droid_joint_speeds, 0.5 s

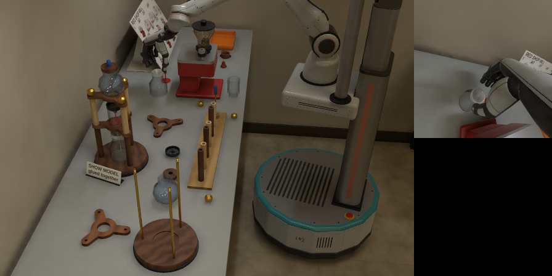R joints -20 34 84 -43 40 48, 767 214 147, -1 4 -100, 97 -24 -2, 69, tips 21 21 177, 30 112 178, 6 112 178, -18 113 173, -39 116 155. Torso joints 471. Base. Camera -213 2044 1244, 30 -75 -59, -93 -37 -1

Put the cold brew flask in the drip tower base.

[0.20, -0.15, 0.10, 1.07, -0.33, -1.08, 0.39, 0.000, -0.004, 0.000, 0.000, 0.005, 0.000, 0.000, 0.005, 0.000, 0.000, 0.005, 0.000, 0.000, 0.005, 0.000, 0.000, 0.000, 0.000, 0.000]
